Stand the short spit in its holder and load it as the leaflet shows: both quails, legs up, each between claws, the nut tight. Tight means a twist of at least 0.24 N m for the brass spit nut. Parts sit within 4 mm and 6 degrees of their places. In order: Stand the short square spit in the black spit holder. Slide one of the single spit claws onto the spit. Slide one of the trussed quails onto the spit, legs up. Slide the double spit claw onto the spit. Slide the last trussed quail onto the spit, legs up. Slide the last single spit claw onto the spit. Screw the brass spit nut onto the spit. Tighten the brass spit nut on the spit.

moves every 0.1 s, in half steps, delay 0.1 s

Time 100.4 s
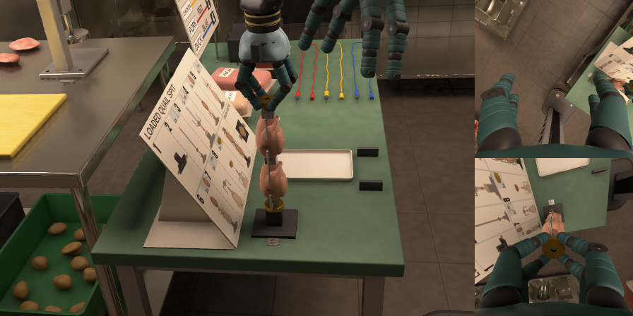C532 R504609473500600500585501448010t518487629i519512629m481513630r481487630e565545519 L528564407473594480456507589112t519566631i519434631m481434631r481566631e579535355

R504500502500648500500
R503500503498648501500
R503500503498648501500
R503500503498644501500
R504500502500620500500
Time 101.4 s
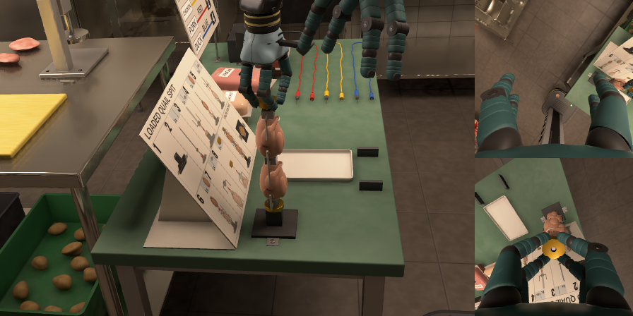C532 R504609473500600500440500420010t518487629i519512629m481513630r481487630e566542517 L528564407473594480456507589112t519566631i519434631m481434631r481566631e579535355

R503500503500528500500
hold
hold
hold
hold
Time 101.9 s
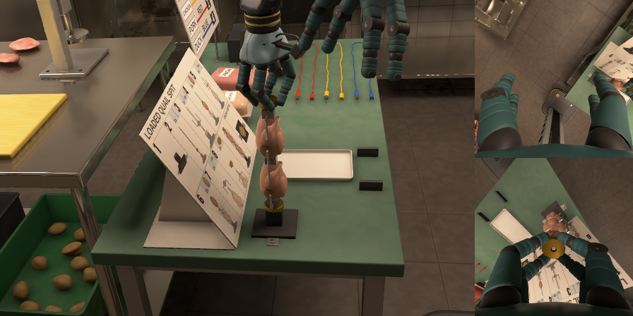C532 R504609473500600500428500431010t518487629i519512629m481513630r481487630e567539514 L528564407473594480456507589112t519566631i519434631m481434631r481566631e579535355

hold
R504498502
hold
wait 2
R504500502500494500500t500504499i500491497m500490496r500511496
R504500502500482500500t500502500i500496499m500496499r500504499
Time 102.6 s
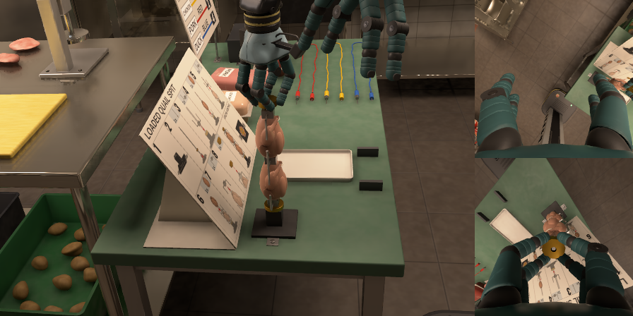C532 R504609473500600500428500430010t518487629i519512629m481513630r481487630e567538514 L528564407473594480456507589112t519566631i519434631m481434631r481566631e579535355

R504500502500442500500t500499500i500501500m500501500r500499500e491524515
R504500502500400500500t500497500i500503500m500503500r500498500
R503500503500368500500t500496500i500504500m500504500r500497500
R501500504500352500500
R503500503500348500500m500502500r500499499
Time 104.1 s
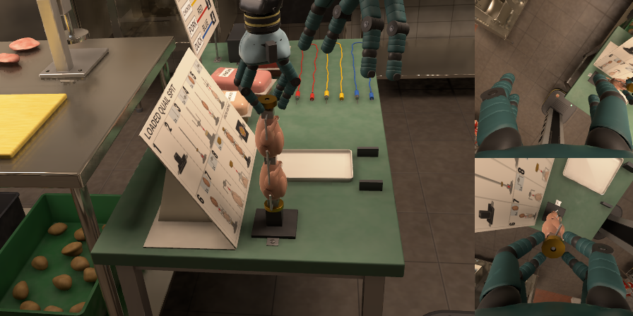C532 R504610473500600500594500535025t519479631i519521631m481521631r481479631e565546520 L528564407473594480456507589112t519566631i519434631m481434631r481566631e579535355

R503498503500350500500
R504500502498350501500
R504498502498348501500
R504498502498348501500
R504498502500348500500
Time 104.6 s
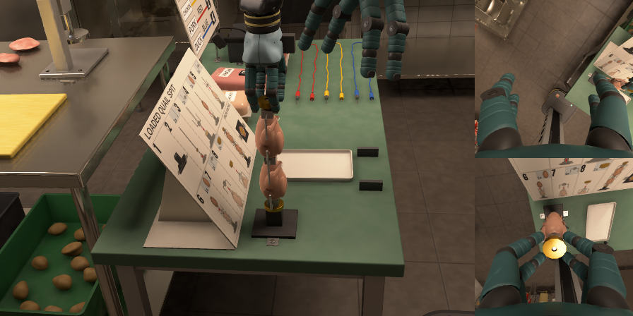C532 R504609473500600500503500600026t519479631i519521631m481521631r481479631e564548521 L528564407473594480456507589112t519566631i519434631m481434631r481566631e579535355

R503500503500348500500e501502494
R503500503500348500500
R503498503500348500500
R504498502500348500500
R504498502500348500500
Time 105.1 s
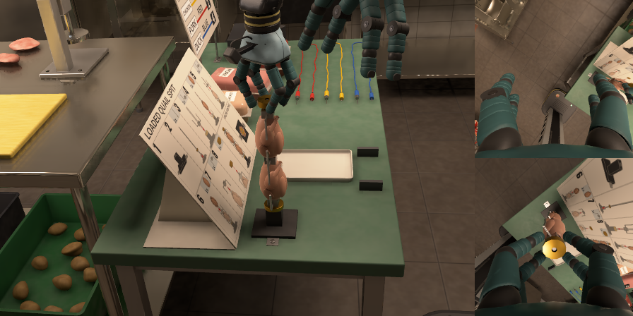C532 R504609473500600500419500559026t519479631i519521631m481521631r481479631e564548521 L528564407473594480456507589112t519566631i519434631m481434631r481566631e579535355

R504500502500348500500
R504498502500348500500
R504498502500356500500
R503498503500396500500
hold
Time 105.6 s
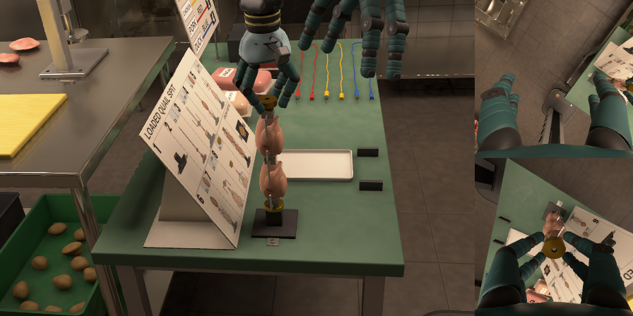C532 R504609473500600500412500452026t519479631i519521631m481521631r481479631e564550521 L528564407473594480456507589112t519566631i519434631m481434631r481566631e579535355

R503500503500480500500
hold
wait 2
R504498502500502500500t500504500i500496500m500496500r500504500
R504498502500504500500
R504498502500508500500t500504500i500496500m500496500
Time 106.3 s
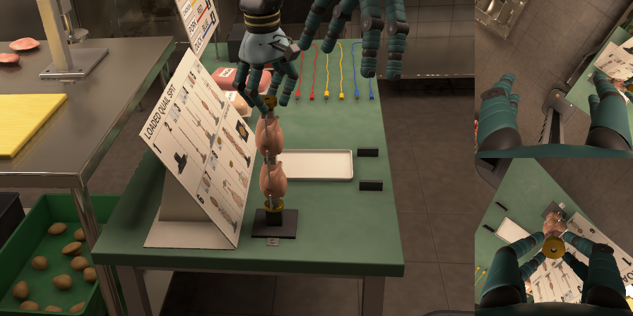C532 R504610473500600500417500444025t519480631i519521631m481521631r481480631e564550521 L528564407473594480456507589112t519566631i519434631m481434631r481566631e579535355

R504500502500512500500t500504500i500496500m500496500r500504500
R504500502500520500500t500504500i500496500m500496500r500504500
R504500502500532500500t500499500i500499500m500501500r500499500
R503500503500566500500t500502499i500495498m500495498r500505498
R503500503500604500500t500506498i500489496m500489496r500511496
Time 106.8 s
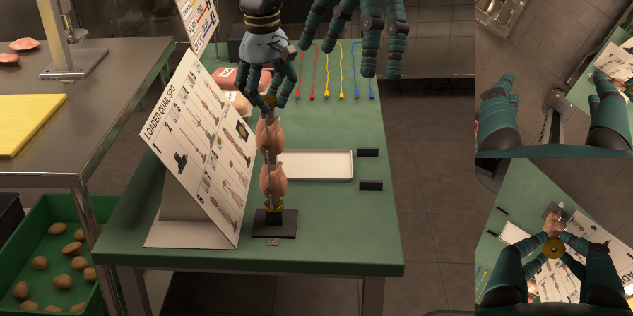C532 R504610473500600500411500454016t519484631i519516631m481517631r481483631e564550521 L528564407473594480456507589112t519566631i519434631m481434631r481566631e579535355

R503498503498632501500t500510497i500485494m500484494r500516494
R504498502498644501500t500508497
R504498502498648501500
R504498502500650500500m500489495
R504496502500650500500
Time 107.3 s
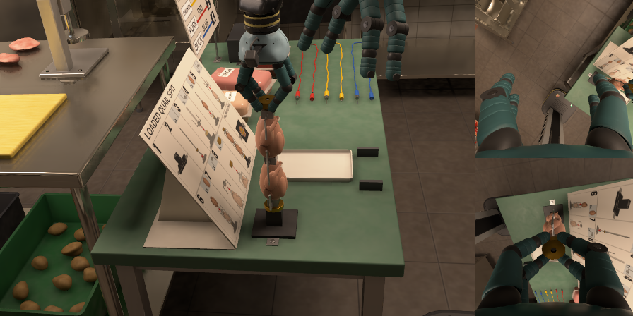C532 R504610473500600500407500537009t519487630i519513630m481512630r481487630e564550521 L528564407473594480456507589112t519566631i519434631m481434631r481566631e579535355

R504496502500650500500e501492492
R504496502500650500500
R504498502500650500500
R504498502500650500500
R504498502501650502500
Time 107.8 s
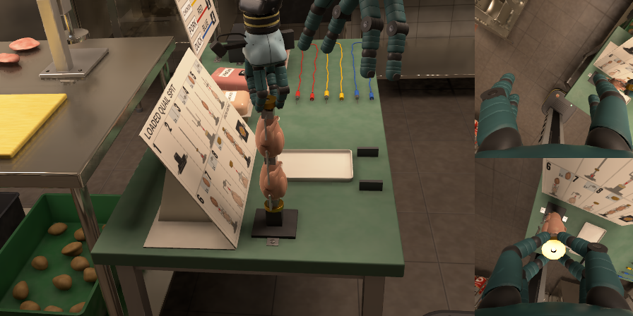C532 R504610473500600500498500600009t519488630i519513630m481513630r481487630e564548520 L528564407473594480456507589112t519566631i519434631m481434631r481566631e579535355

R504498502501650502500
R504498502500650500500
R504498502500650500500
R504498502500650500500e503490487
R504498502500648500500
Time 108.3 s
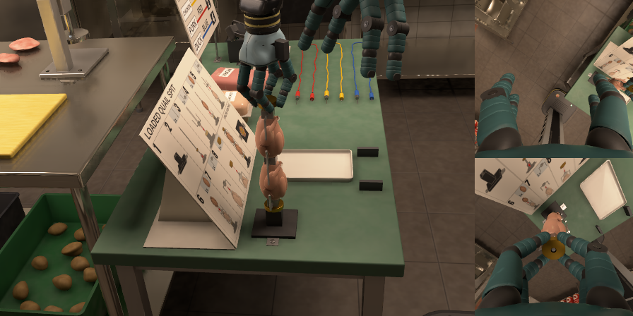C532 R504610473500600500587500550009t519488630i519513630m481512630r481487630e564547520 L528564407473594480456507589112t519566631i519434631m481434631r481566631e579535355

R504498502500648500500
R504498502500650500500
R504498502500650500500
R504498502500650500500
R504498502500650500500
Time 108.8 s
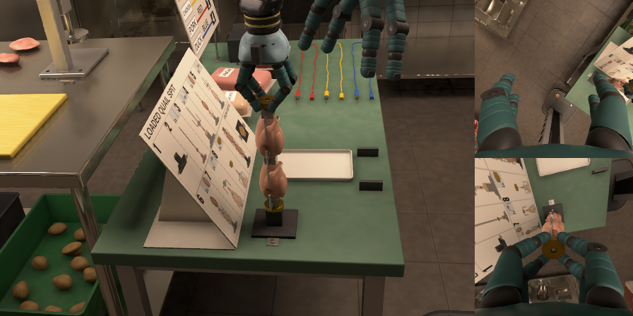C532 R504610473500600500591500458009t519488630i519513630m481512630r481487630e565545519 L528564407473594480456507589112t519566631i519434631m481434631r481566631e579535355

R504496502500650500500
R504498502500650500500
R503498503500648500500
R504498502500644500500
R504498502498626501500
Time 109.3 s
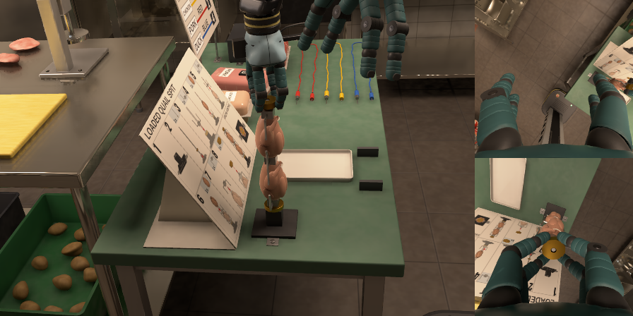C532 R504610473500600500507500400009t519487630i519513630m481512630r481487630e565543518 L528564407473594480456507589112t519566631i519434631m481434631r481566631e579535355

R504498502498602501500
R503498503498584501500
R504498502500572500500e507482474
R504498502500552500500e510476468
R504496502500530500500
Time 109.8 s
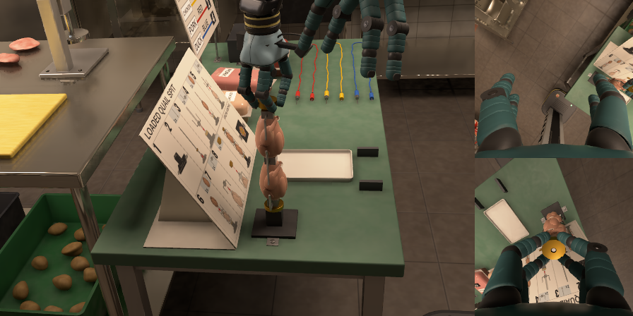C532 R504610473500600500437500422009t519488630i519512630m481512630r481487630e566541517 L528564407473594480456507589112t519566631i519434631m481434631r481566631e579535355

hold
hold
hold
hold
hold
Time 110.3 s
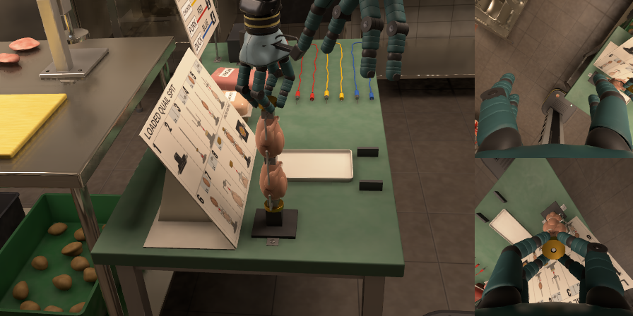C532 R504610473500600500428500431009t519488630i519513630m481512630r481487630e567538514 L528564407473594480456507589112t519566631i519434631m481434631r481566631e579535355

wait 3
R504496502500494500500t500503499i500493497m500494498r500507497
R504496502500482500500t500501500i500499500m500499500r500501500
R504496502500442500500t500498500i500502500m500502500r500498500e491524515
R504496502500400500500t500496500i500504500m500504500r500496500
R503496503498368501500t500495500i500504500m500505500r500496500e488530523
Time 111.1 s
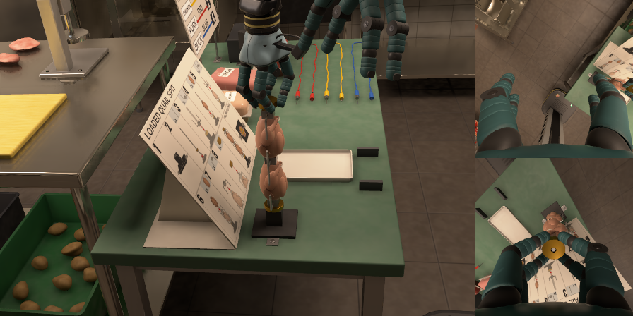C532 R504610473500600500436501424012t519487630i519514630m481513630r481485630e567539514 L528564407473594480456507589112t519566631i519434631m481434631r481566631e579535355

R501498504500354500500
R503500503500348500500
R504500502500348500500t500498500i500502500m500502500
R504498502500348500500i500502500r500498500
R504498502500348500500t499498501i500503501m500502501
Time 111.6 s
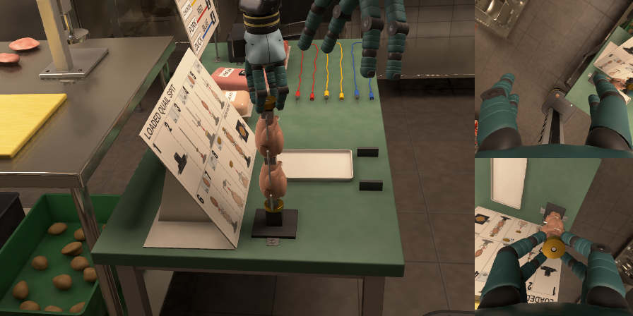C532 R504610473500600500540500408022t519481630i519519630m481519630r481481630e565544518 L528564407473594480456507589112t519566631i519434631m481434631r481566631e579535355

R504498502500348500500t499498501m500502501
R504498502498348501500r500499501
R504500502500348500500i500501500
R503500503500348500500m500501500
R504500502500348500500
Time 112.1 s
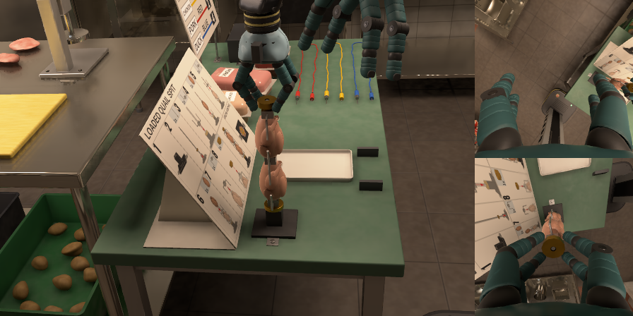C532 R504610473500600500598500481026t518479631i519521631m481521631r481479631e565546519 L528564407473594480456507589112t519566631i519434631m481434631r481566631e579535355

R504498502498348501500
R504498502498348501500
R503498503500348500500
R503498503500348500500
R504500502500348500500
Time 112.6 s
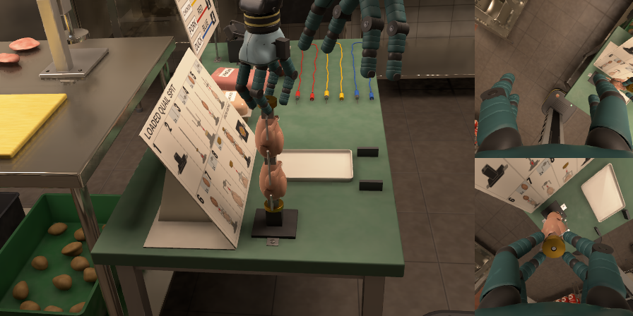C532 R504610473500600500554499584026t518479631i519521631m481521631r481479631e564548520 L528564407473594480456507589112t519566631i519434631m481434631r481566631e579535355

R504500502498348501500
R504500502498350501500
R503498503498350501500
R503498503500348500500
R504498502500348500500
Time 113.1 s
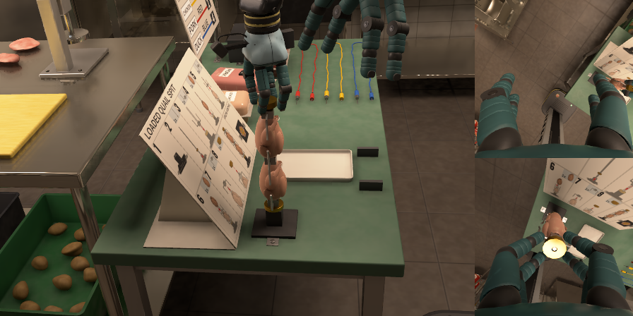C532 R504610473500600500461500592026t518479631i519521631m481521631r481479631e564549521 L528564407473594480456507589112t519566631i519434631m481434631r481566631e579535355

R504498502500348500500
R504500502500348500500
R504500502500348500500
R503500503500348500500
R504498502500356500500
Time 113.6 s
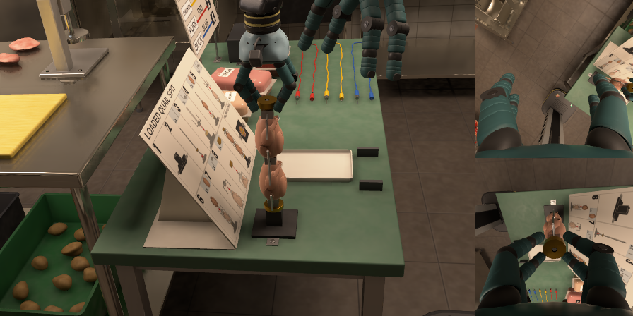C532 R504610473500600500400500508026t518479631i519521631m481521631r481479631e564551521 L528564407473594480456507589112t519566631i519434631m481434631r481566631e579535355

R503498503500396500500
R504498502
R504498502500480500500
hold
hold
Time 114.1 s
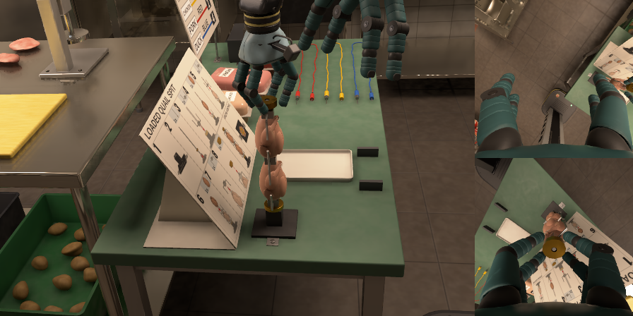C532 R504610473500600500417500445026t518479631i519521631m481521631r481479631e564551521 L528564407473594480456507589112t519566631i519434631m481434631r481566631e579535355

hold
hold
hold
R503502503
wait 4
R503498500500502500500t500505500i500495500m500495500r500506500
R503498500500504500500
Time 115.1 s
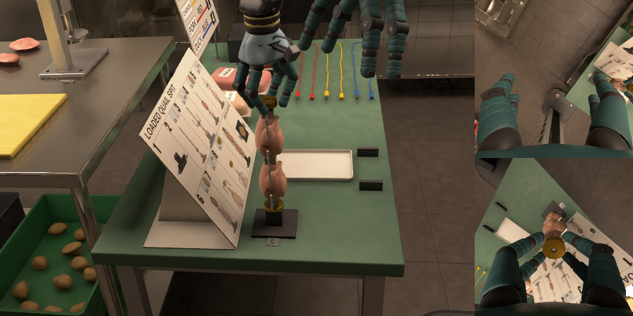C532 R504610473500600500417500444026t518479631i519521631m481521631r481479631e564552521 L528564407473594480456507589112t519566631i519434631m481434631r481566631e579535355

R504498502500508500500t500505500i500495500m500495500r500506500
R504500502500512500500t500505500i500495500m500495500r500505500
R503500503498518501500t500502500i500498500m500499500r500502499
R503500503498530501500t500503499i500495498m500494498r500506498
R504500502500566500500t500506497i500491496m500489495r500511495e503490495
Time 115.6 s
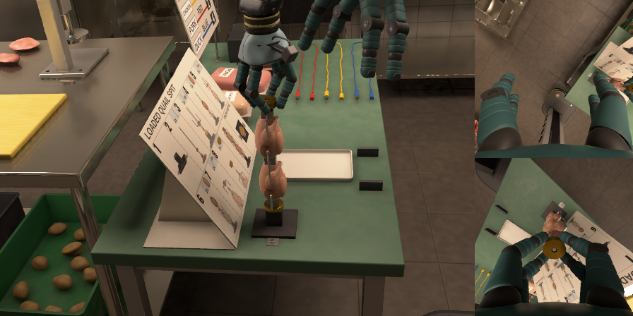C532 R504610473500600500413500451015t518485631i519516631m481517632r481485631e564552521 L528564407473594480456507589112t519566631i519434631m481434631r481566631e579535355

R504500502500604500500t500507497i500490496m500487495
R504498502500634500500t500507497i500490496r500511496
R503498503500646500500t500508497i500489496m500487495r500511496
R503498503500648500500t500509497i500487495m500486495r500514495
R504498502500650500500t500509497i500486495m500485494r500515494
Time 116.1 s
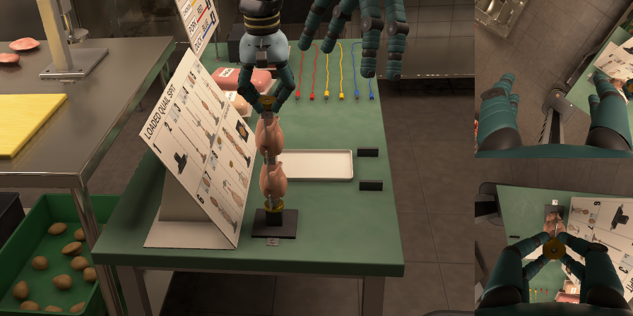C532 R504610473500600500401500517010t519487630i519513630m481515630r481488630e564550521 L528564407473594480456507589112t519566631i519434631m481434631r481566631e579535355

R504496502500650503500
R504498502501650502500i500487494m500485494
R504498502501650502500t499507497i500486494r500515493
R504498502500650500500
R504498502498650501500
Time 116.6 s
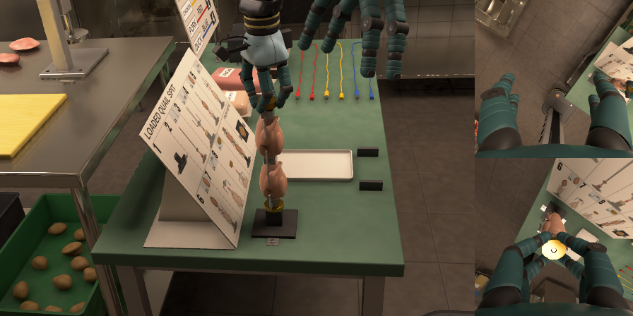C532 R504610473500600501467499594006t520489629i519512630m481513630r481488630e564549520 L528564407473594480456507589112t519566631i519434631m481434631r481566631e579535355

R504498502498648501500
R504498502500648500500
R504498502500650500500
R504498502500650500500
R504498502500650500500
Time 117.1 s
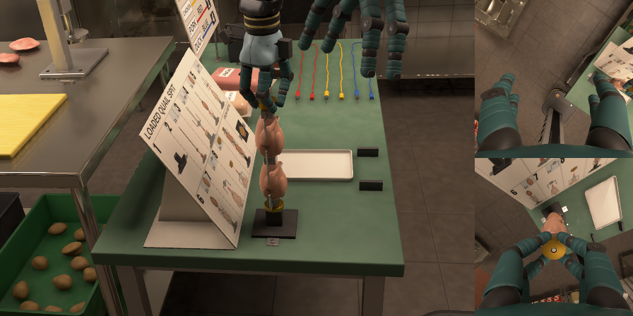C532 R504610473500600500566500575006t520489629i519512630m481513630r481488630e564548520 L528564407473594480456507589112t519566631i519434631m481434631r481566631e579535355

R504498502500650500500
R504498502500650500500
R504498502500650500500
R504498502500648500500e503490487
R504498502500648500500
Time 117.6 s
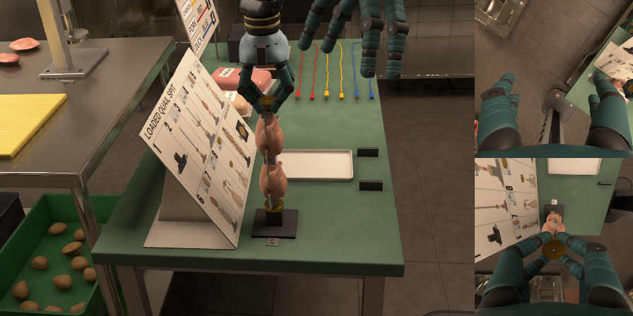C532 R504610473500600500598500478006t520489629i519512630m481513630r481488630e564547520 L528564407473594480456507589112t519566631i519434631m481434631r481566631e579535355

R504498502500650500500
R504498502500650500500
R503498503500650500500
R503498503500650500500
R504498502500644500500
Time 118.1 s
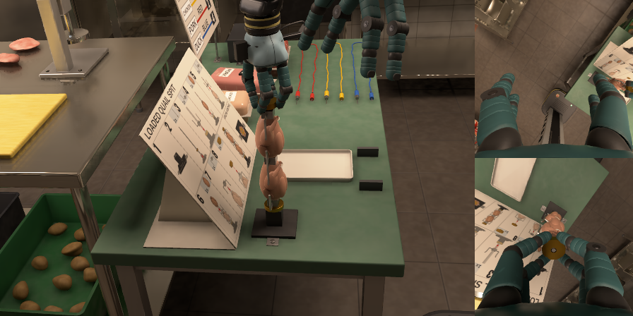C532 R504610473500600500528500404006t520489629i519512630m481513630r481488630e565544518 L528564407473594480456507589112t519566631i519434631m481434631r481566631e579535355

R504498502500620500500
R504498502498590501500
R504498502498568501500
R504498502498558501500
R506498501500556500500t499504499i500491497m500491497r500511496e505484478
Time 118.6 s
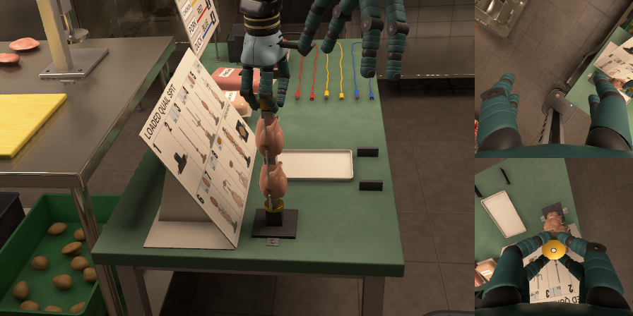C532 R504610473500600500446500416006t520489629i519512630m481513630r481488630e565543518 L528564407473594480456507589112t519566631i519434631m481434631r481566631e579535355

R504498502500544500500e512472467
R503498503500528500500
R503498503t499505498m500490496
hold
R503498503
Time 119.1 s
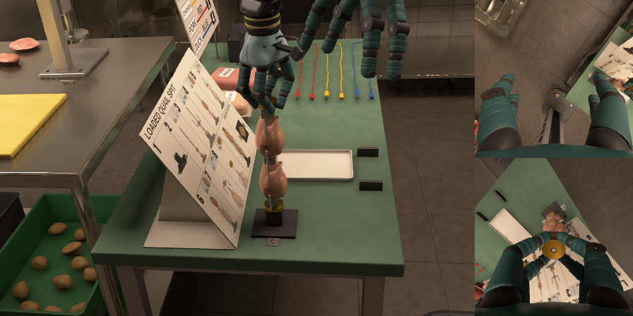C532 R504610473500600500428500431007t520489630i519512630m481513630r481488631e567539514 L528564407473594480456507589112t519566631i519434631m481434631r481566631e579535355

Ri500492497m500491497r500510496
Rt499504499
R504498502500498500500
R504498502500494500500t499500500i500497498m500496498r500505498
R504498502500478500500t499494501i500504500m500503500r500496500
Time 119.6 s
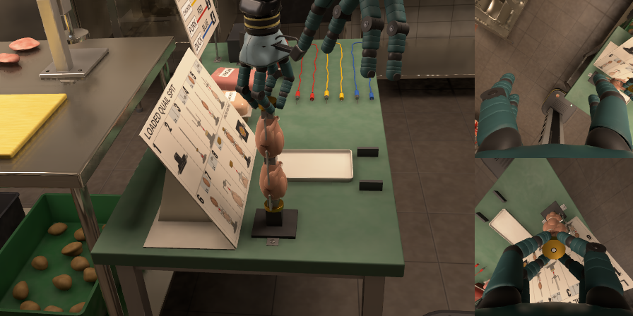C532 R504610473500600500428500430007t520489630i519512630m481513631r481488631e567539514 L528564407473594480456507589112t519566631i519434631m481434631r481566631e579535355

R504498502500438500500t499490501i500509501m500508501r500491501e491522515
R504498502500396500500t499490501i500509501m500509501r500491500
R503498503500366500500t499492500i500508500r500492500e489534522
R501500504500354500500t500497500i500503500m500503500r500496500
R503500503500350500500t500500499r500499500
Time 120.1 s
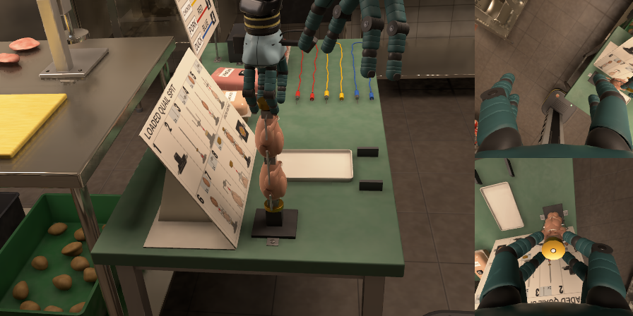C532 R504610473500600501489501401029t519477631i519522631m481522631r481477631e565543517 L528564407473594480456507589112t519566631i519434631m481434631r481566631e579535355

R504500502500348500500t500501500r500501500
R504498502500348500500t500501500
R504498502500348500500
R504498502500348500500
R504500502500348500500
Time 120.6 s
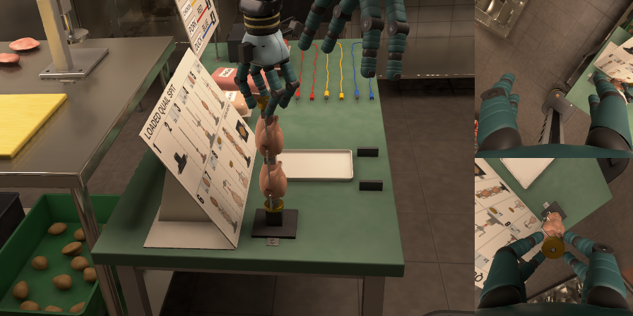C532 R504610473500600500582500443028t519478631i519522631m481522631r481478631e565545519 L528564407473594480456507589112t519566631i519434631m481434631r481566631e579535355

R504500502500348500500
R503498503500348500500
R501498502500348500500
R504498502500348500500
R504500502500348500500
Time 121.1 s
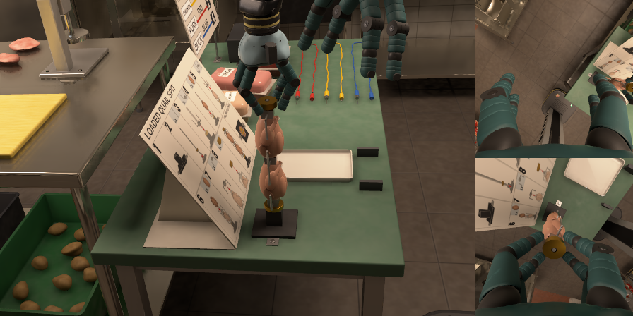C532 R503610473500600501593500537028t519478631i519522631m481522631r481478631e564547519 L528564407473594480456507589112t519566631i519434631m481434631r481566631e579535355

R504498502498348501500
R503498503498348501500
R504498502500348500500
R504500502500348500500
R504500502500350500500
